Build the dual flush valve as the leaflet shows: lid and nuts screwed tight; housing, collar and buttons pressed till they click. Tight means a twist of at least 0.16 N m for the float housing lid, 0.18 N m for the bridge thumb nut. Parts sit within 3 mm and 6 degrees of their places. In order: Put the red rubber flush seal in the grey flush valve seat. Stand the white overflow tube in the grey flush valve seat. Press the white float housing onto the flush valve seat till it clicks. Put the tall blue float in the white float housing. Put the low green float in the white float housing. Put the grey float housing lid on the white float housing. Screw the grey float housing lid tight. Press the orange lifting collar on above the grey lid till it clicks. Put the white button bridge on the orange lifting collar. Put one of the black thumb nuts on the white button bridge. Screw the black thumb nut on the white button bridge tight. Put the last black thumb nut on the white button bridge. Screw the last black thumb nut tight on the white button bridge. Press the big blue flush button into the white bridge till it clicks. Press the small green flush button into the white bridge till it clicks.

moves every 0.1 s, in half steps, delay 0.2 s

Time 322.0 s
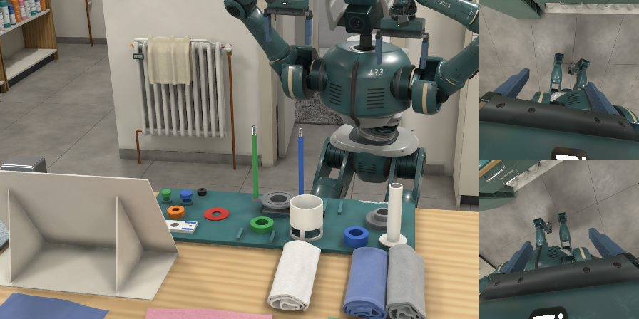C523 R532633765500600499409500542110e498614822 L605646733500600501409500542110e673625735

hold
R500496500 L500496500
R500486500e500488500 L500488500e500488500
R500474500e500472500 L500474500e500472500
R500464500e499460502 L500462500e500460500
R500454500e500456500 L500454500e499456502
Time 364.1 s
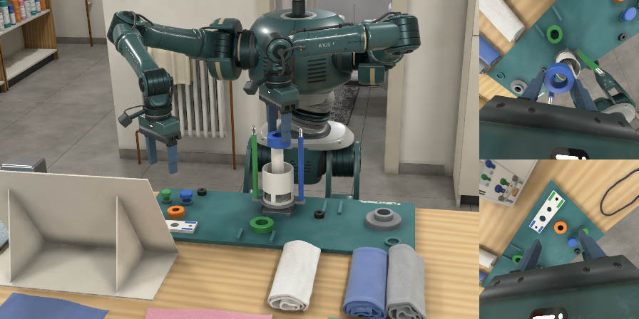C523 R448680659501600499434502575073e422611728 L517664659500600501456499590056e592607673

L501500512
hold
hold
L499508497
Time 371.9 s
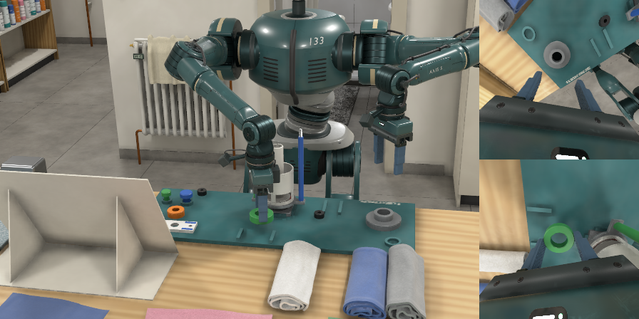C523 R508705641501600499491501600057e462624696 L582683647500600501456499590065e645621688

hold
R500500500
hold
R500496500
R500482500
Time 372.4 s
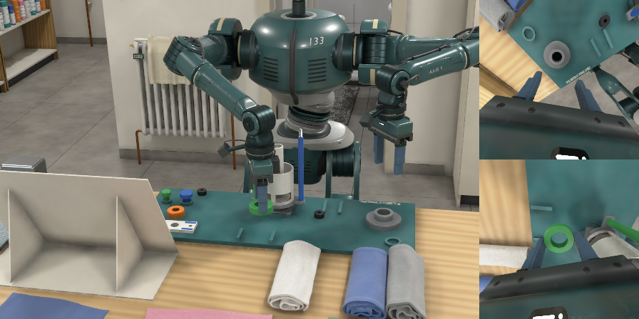C523 R508700641501600499491501600057e462622696 L582683647500600501456499590065e645621688

R500460500
R506436501
R513420505
R526410511501496498500e511450513
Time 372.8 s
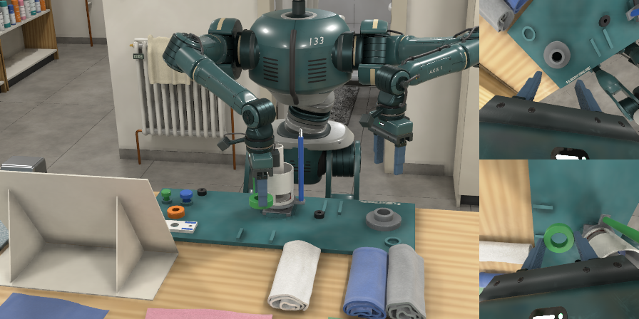C523 R508692641501600499491501600057e461618697 L582683647500600501456499590065e645621688

R535410519501492498500
R537416533500486500500
R530426545500480500500
R519442553500476500500
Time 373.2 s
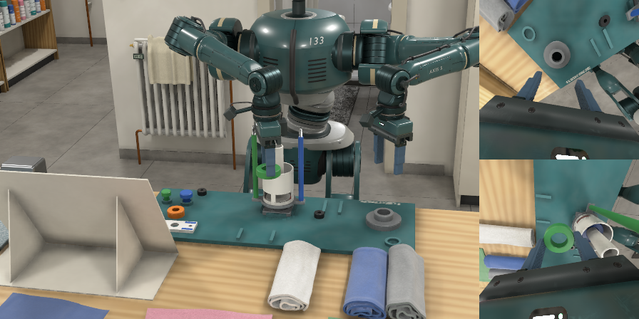C523 R515673646501600499485501599057e463607700 L582683647500600501456499590065e645621688

R510460557500476500500
R505480559502474501500
R503492558503472499500
R504500548501476498500
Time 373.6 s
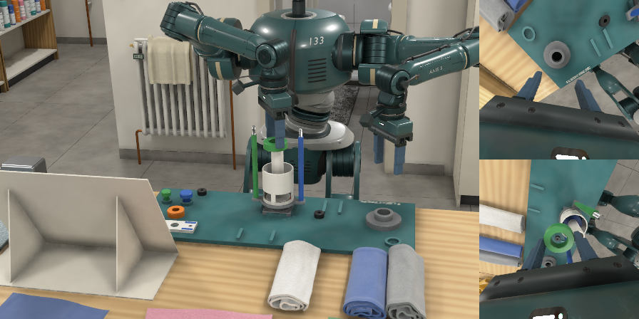C523 R517664658501600498467502594057e459601705 L582683647500600501456499590065e645621688

R506502532500482500500
R504502518
hold
hold
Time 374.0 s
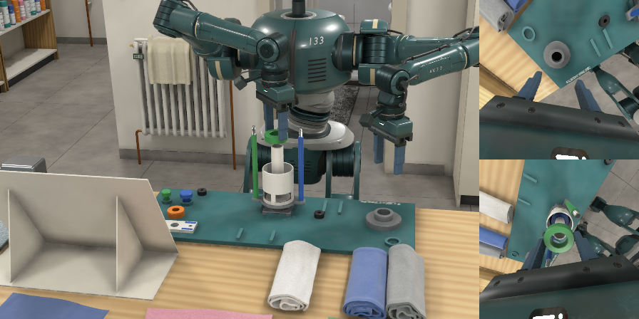C523 R518664666501600499454501589057e456600707 L582683647500600501456499590065e645621688

hold
R501510498501500498500
R501516498e504502497
R501518498
R500514500
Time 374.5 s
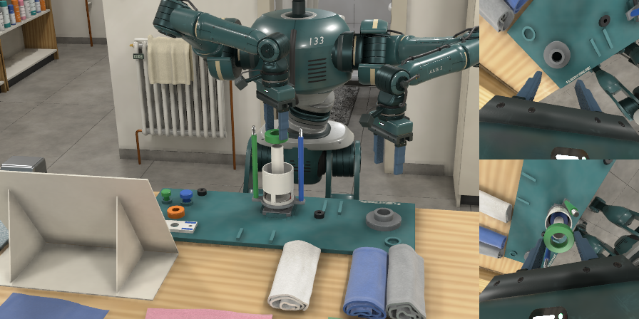C523 R518665666501600499455501589057e455600707 L582683647500600501456499590065e645621688

R500512500
R500510500
R500510500
R500510500
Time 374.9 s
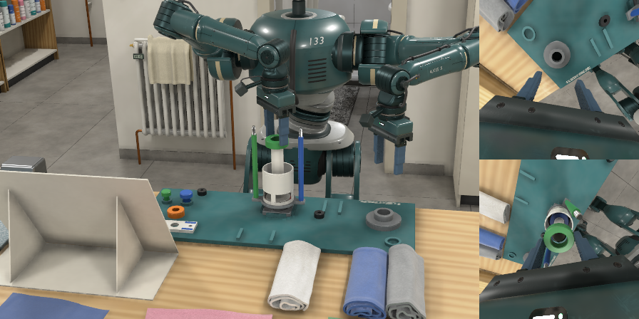C523 R519668665502600499455501589057e456601706 L582683647500600501456499590065e645621688

R500516500
R500522500
R500532500
R500538500
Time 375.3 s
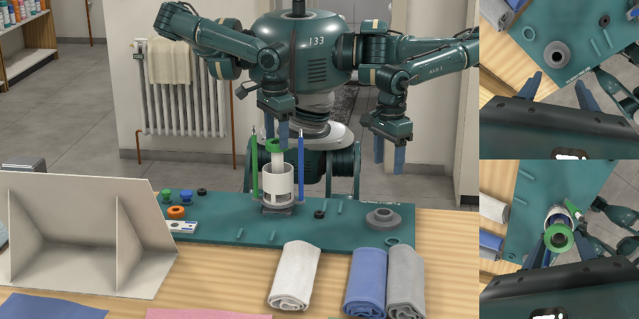C523 R519670665502600499455501589057e456602706 L582683647500600501456499590065e645621688

R500540500
R500540500
R500536500
R500530500
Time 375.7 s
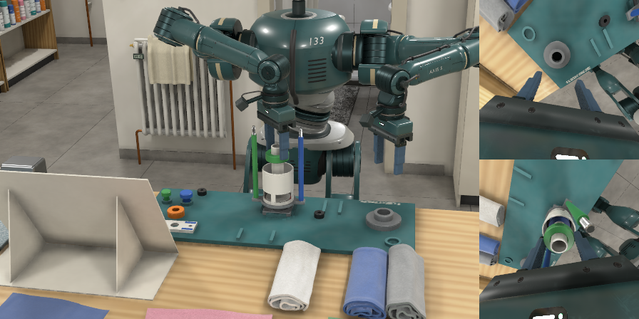C523 R519679665502600500455501589057e456606703 L582683647500600501456499590065e645621688

R500522500
R500514500
hold
R500502500
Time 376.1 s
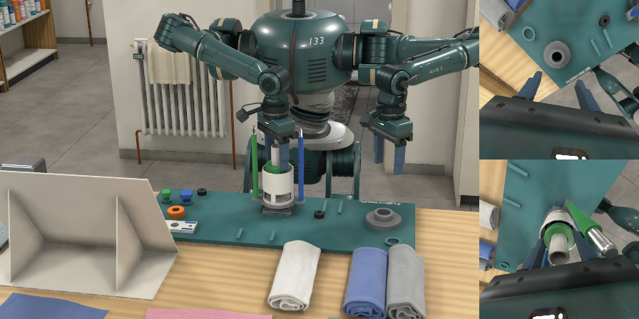C523 R519685665502600499455501589057e456608702 L582683647500600501456499590065e645621688

hold
hold
R500500500500500500514
R500500500500500500510
hold
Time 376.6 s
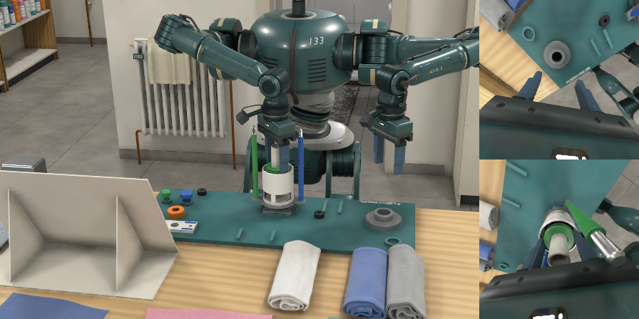C523 R519685665502600499455501589057e456609702 L582683647500600501456499590065e645621688

hold
hold
hold
R500486500 L499514497500500500497
R500470500499500502500 L496530495500498500500
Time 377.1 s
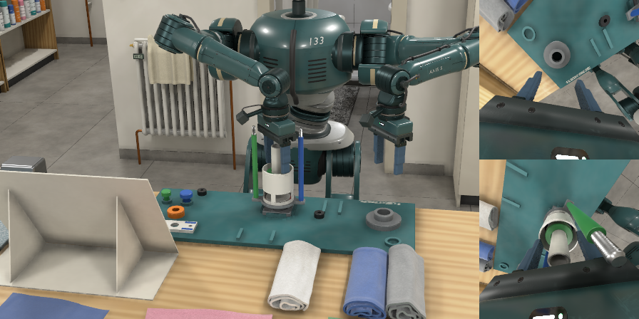C523 R519686665502600499455501589067e456609702 L582683647500600501456499590065e645621688

R500448500e502470513 L494548490500496500500
R497434501e501466516 L493562487500494500500
R492436503e492472519 L492566485499494502500
R478448507e483478520 L492564485499494502500
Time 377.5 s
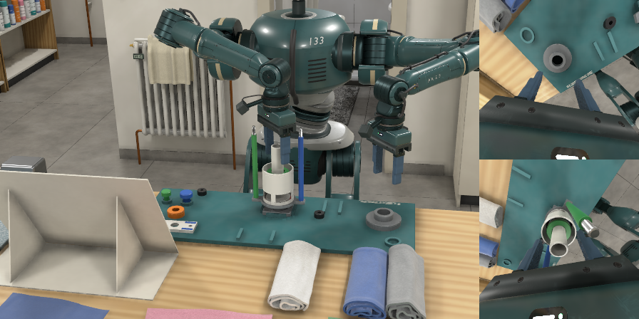C523 R519677665501600499455501589067e456605704 L581690645500600501455499589062e644623687

R451460511 L494554490
R426474515 L497542496
R408492512 L498522499
R398504505 L500508500
